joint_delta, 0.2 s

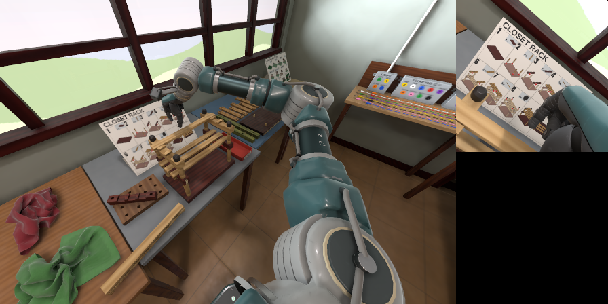R joints 99 60 -89 94 76 -62 31, 634 -256 331, 6 2 -100, 99 14 6, 22, tips 15 21 125, 15 73 125, 7 43 74, -10 40 66, -22 39 60. Torso joints 724. Base. Camera 114 -60 669, 53 -48 -70, -67 -74 0

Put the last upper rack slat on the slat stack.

R476515499453509534446499t500500500i500500500m500500500r500500499l500500500 T502 B500500500
